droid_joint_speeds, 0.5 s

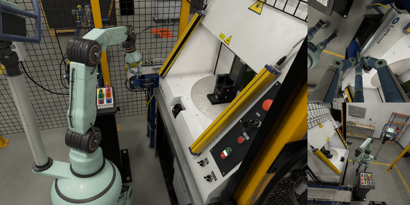R joints 9 6 89 -12 75 60, 439 -127 274, -1 -23 -97, 41 -89 21, 0, tips 0 -7 145, 6 3 143, -6 3 143. Torso joints 235. Base. Camera -564 -414 929, 75 14 -64, 20 -98 2

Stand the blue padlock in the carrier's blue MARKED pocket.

[-0.29, 0.25, -0.20, 0.34, 0.30, 0.17, 1.00, 0.000, 0.000, 0.000, 0.000, 0.000, 0.000, 0.000, 0.000, 0.000, 0.000, 0.000, 0.000, 0.000]
